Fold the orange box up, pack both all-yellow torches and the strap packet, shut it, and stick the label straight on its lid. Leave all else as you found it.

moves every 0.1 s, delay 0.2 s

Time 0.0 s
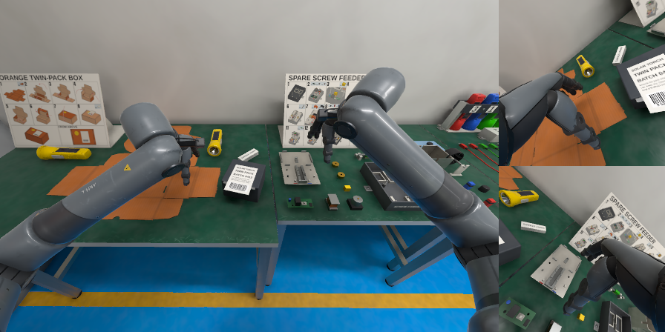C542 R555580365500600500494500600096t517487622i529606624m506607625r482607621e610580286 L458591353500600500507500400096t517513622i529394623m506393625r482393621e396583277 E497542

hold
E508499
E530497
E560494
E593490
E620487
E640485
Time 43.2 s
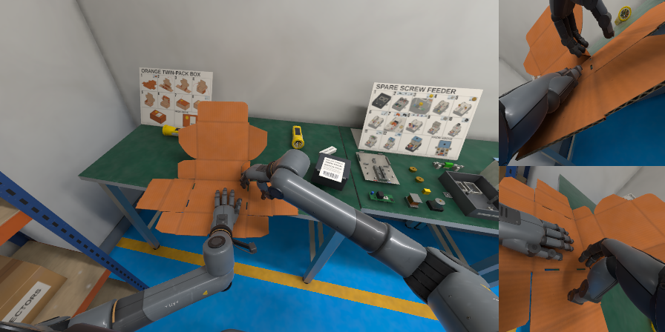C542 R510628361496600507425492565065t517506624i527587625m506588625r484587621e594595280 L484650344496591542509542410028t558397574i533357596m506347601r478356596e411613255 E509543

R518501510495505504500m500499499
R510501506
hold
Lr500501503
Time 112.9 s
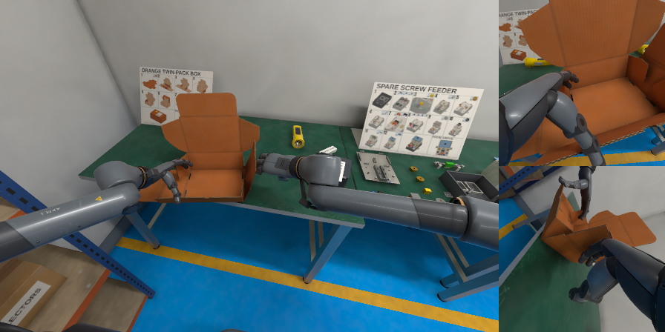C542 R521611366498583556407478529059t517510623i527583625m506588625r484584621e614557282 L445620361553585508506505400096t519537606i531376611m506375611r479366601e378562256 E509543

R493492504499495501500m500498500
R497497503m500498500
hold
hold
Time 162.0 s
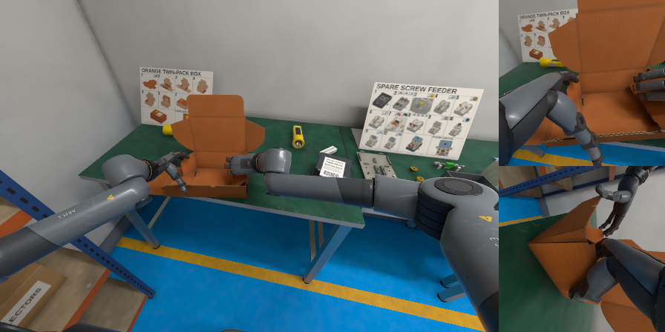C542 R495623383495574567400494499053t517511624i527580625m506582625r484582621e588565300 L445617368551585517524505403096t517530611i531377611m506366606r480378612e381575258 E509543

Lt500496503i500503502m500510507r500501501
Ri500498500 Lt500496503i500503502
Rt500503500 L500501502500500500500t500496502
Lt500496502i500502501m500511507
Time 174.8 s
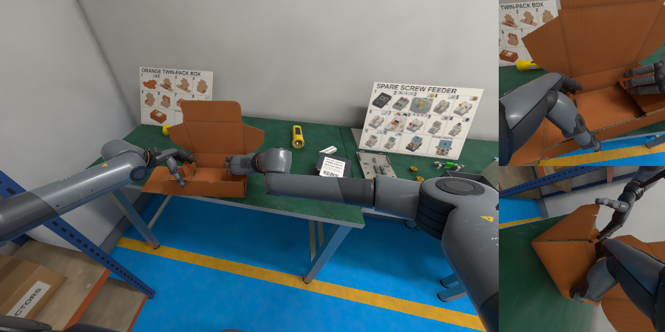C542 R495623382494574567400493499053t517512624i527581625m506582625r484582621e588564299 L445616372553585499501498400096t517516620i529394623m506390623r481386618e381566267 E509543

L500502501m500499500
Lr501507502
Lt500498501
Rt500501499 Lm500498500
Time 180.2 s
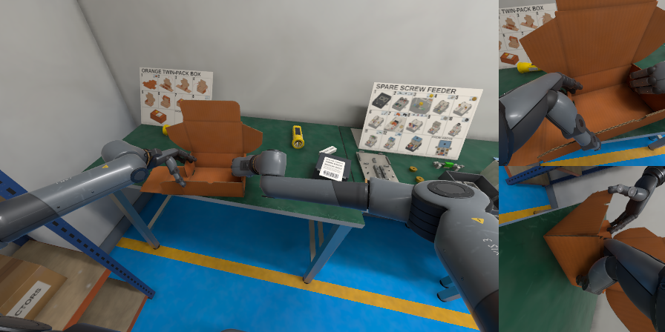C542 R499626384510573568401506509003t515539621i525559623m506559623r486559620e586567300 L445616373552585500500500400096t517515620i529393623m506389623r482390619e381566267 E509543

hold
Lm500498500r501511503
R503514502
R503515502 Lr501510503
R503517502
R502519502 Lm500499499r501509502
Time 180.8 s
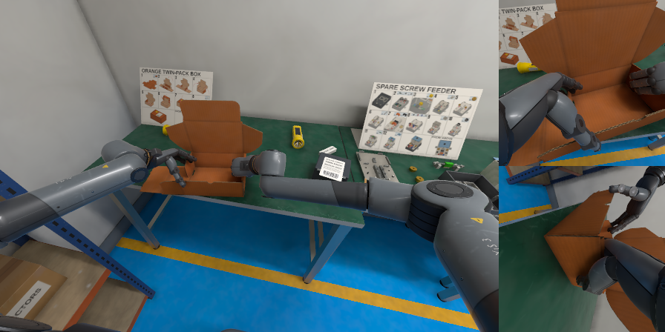C542 R499626384510573568401506509003t514539621i525559623m506559623r486560620e586567300 L445616373552585500500500400096t517516620i529393623m506389623r482391620e381566267 E509543

R502520502
Lm500500499
R503518502
Lm500500501r501508502
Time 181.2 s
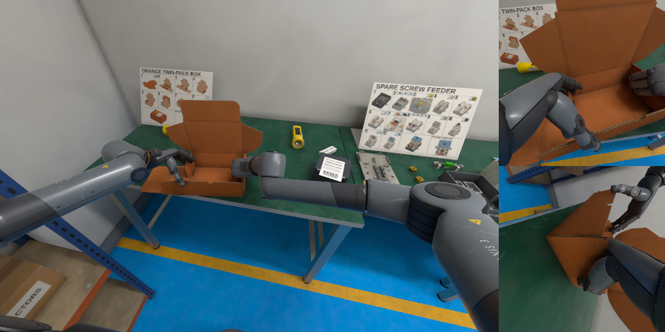C542 R499627384510573568401506509003t512539621i525558623m506559623r486559620e586568300 L445616373552585500500500400096t517516620i529393623m506389623r482392620e381566268 E509543

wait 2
R503519503 Lr501507502
R503521503 Lm500501500
R503522502
R503524502 Lm500502500r501506501
hold
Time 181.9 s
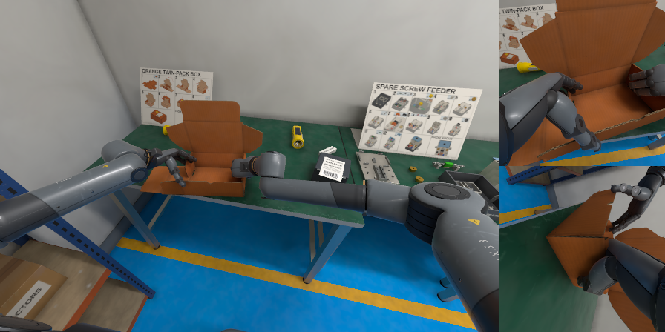C542 R498627384510573568401506509003t512539621i525558623m506559623r486559619e586568300 L445616373552585500500500400096t517516620i529393623m506389623r482392620e381567268 E509543

hold
Lm500502500r501505502
hold
Rt508524490i499488496m500494498r500499500
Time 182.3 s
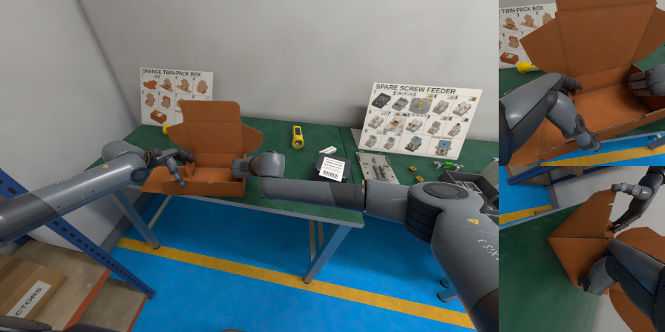C542 R498628384511574567401506510003t511538621i525558622m506558623r486559619e585568301 L445616373552585500500500400096t517516620i529393623m506389623r482392620e381567268 E509543

Rt508518493i499491497m500495499r500500501
Rt507515495i499493498m500496499 Lr500504501
R503522503t507512496i500494498m500497499 Lm500502501
Rt506511497i500496499r500499500
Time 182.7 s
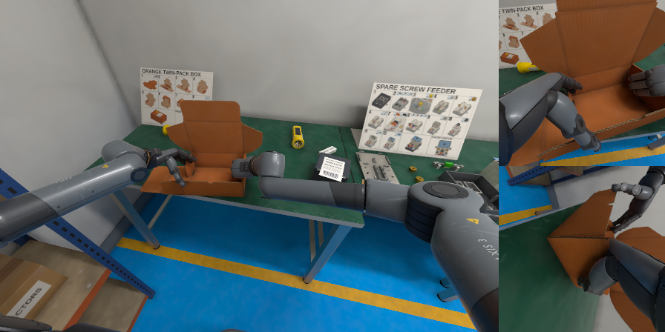C542 R498628384511574566401506510004t512537621i525558623m506558623r486560620e585568301 L445616373552585500500500400096t517516620i529393623m506390623r482392620e381566268 E509543

Rt506511497m500498500 Lr500503501
Rt505510497i500497499m500499500 Lr500502501
Rt504510497
Rt504509498i500498500 Lr500501500
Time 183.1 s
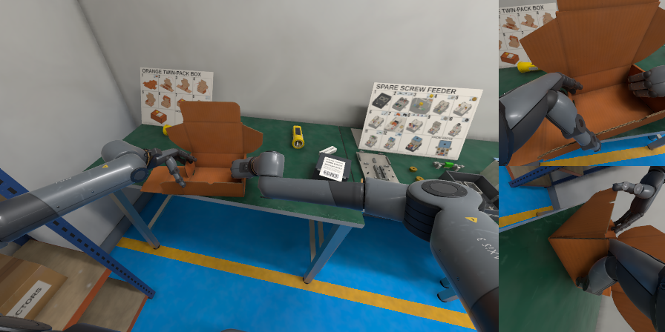C542 R498629383511575565401506510005t514536622i524558623m506558623r486559620e585567301 L445616373552585500500500400096t517516620i529393623m506391623r482392620e381566268 E509543

hold
Ri500497500m500498500 Lm500501500
Rt504512496i500495498m500497499 Lt500502499i500496497m500498499r500499499
R504515504t505522491i499490496m500494498r500498499 L500505502t500507496i501491494m500492495r499493496
R504513504503499499500t506529487i499486494m500492497r500497499 L500503502497500499500t500510496i501488493m500488493r499493495
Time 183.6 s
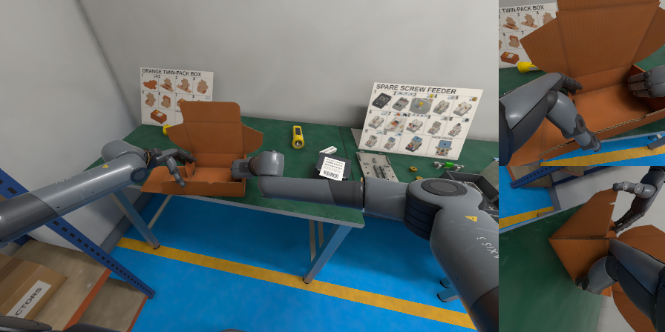C542 R498629383511576564401507510005t515536623i524557623m506558624r486559620e585567301 L445616373552585500501500400096t517517620i529392623m506390623r482391619e381566268 E509543

R503511505t506529486i499486494 L499502502i501490493m500488492r499493495
R503509505503499499500t506529486i499485494 L499500502498500499500i501496496m500490493r499491494
R503507505m500492496 L500499502i500499499m500492495r499492495
R502505506503499499500 L500498502m500494497
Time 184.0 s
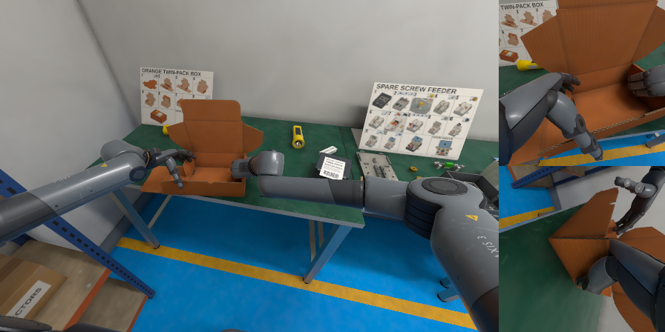C542 R498629383512576564401508509004t515537622i524557623m506557624r486558620e585566301 L445616372553585498500497400096t517526616i530381615m506379615r481380612e381565267 E509543

R502503506 L499497500499500500500r500498499
R502501504 L499495499t500501499i500502501m500500501r500500501
R502498503 L498484496501500501500t500498501i500503502m500505504r500504503
R502497502 L496475493503500503500t500495501i499505503m500508505r501507505
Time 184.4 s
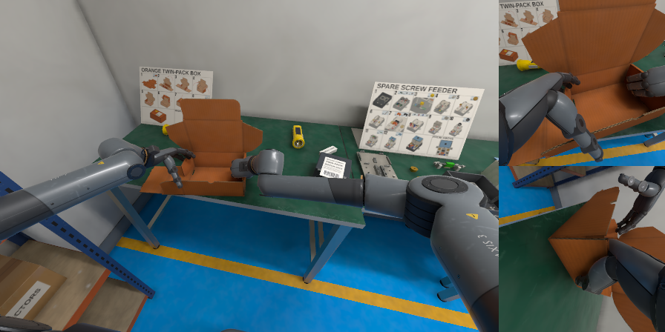C542 R499629383512575565401508509004t515537622i524557623m506558624r486558620e585565300 L445614371553585497501496400096t517526616i530381616m506375613r480377610e381564266 E509543

R508497496502500500500t505527488i499486494m500492497 L500480490502501505500t500490504i499509506m500512508r501511507
R516498488501502500500t504520492i499490496m500494498r500499500 L505491489501502507500t500491504i499512507m500512508r501511507
R520499485501503500500 L507496490501503507500t500491504i499512506m500512506r501511506
R521500485501503500500 L507498490500502507500t500495503i499507503m500513503r501511503
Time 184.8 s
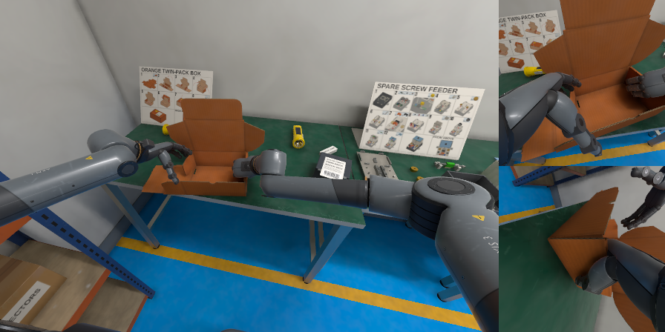C542 R504628380513574566401509511004t515537622i524557624m506558624r486558620e589566298 L445606366546589499499499400096t517517620i529392623m506388623r482389619e379555263 E509543

R521499485500503500500r500498499 L506498489500502507500t500499501i500504501m500506501r501506502
R520499484500503500500 L506498489500502507500t500498501i500503500m500504500r500504500
R520500484500503500500 L506498489500502507500t500495501m500502500r500503500
R521500485500503500500 L507497490500502507500i500501500
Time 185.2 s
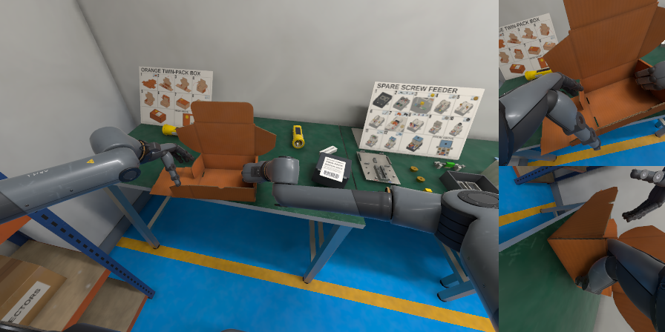C542 R512627374516574565401509515004t515537622i524557624m506558624r486558620e599567292 L447606362537593498496499400096t517514622i529399625m506397624r482397621e379552263 E509543

R521500485500503500500 L507498490500503507500t500497501
R520499485500503500500 L507498489500503507500t500498501
R520500484500503500500 L507498489500502507500t500498501
R521500484500503500500e517496484 L507498489500502507500
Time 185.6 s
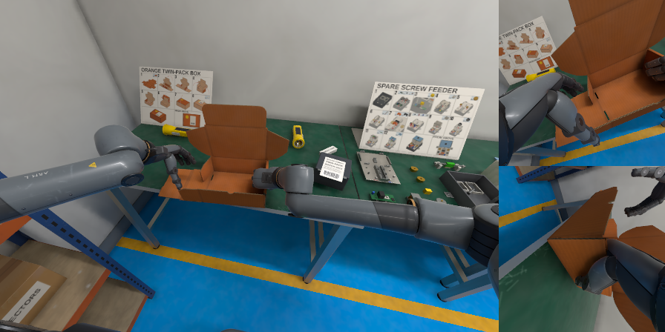C542 R521627368519574565402509519004t515537622i524557624m506558624r486558620e607568286 L450605358527596497493499400094t517509623i529400625m506399624r483399621e379549263 E509543

R521499485500503500500 L507497489500502507500
R519500485500503500500 L506498490500502507500
R512500490 L504499494
L501500498500501502500
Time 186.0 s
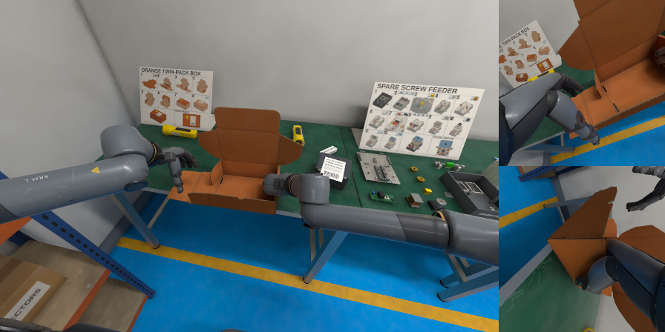C542 R531627360522574564403509524004t515537622i524557624m506558624r486558620e614567279 L452604353515599496490498401091t517507624i528400625m506399624r483399621e379547264 E509543

hold
L500500500500500500500
R500500500t504523490i499488495m500493497
Rt505526489i499487495
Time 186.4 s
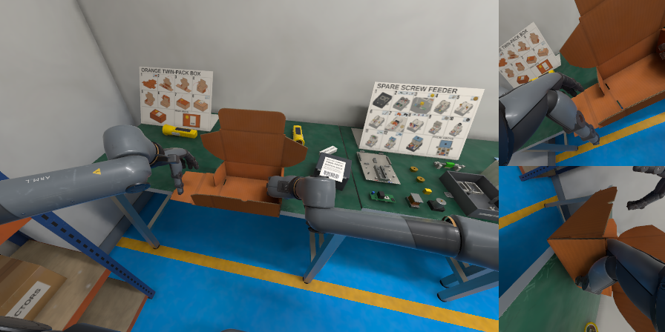C542 R531627360523574564403509524004t515537622i524557624m506558624r486558620e615566277 L453604353515599496489498401091t517507624i528400625m506399624r483399621e380547264 E509543

Rt504523490i499488495
R500499500t503515494i499493497m500496498r500499500
Rt501506498i500497499m500498499
Rt500499500i500501500m500501500r500501500
Rt500499500i500501500m500501500
Rt500499500i500502500m500502500r500502500
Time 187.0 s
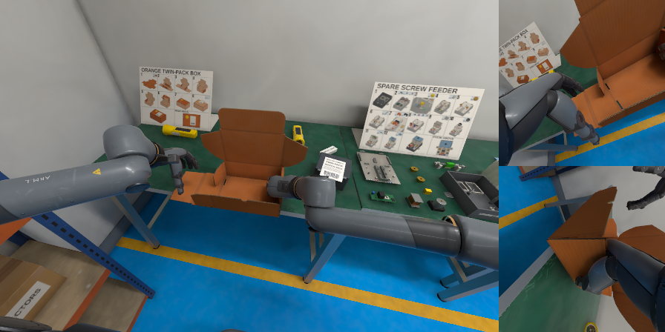C542 R531627360523574564403509524006t515535623i524558624m506558624r486558620e615566277 L453604353515599496489498401091t517507624i528400625m506399624r483399621e380547264 E509543

Rt500499500i500502500m500503500r500503500
Rt500495500i501506500m500506500r499506500
Rt501490500i501509500m500508500r499508500
Rt502492501i501508501r499507501
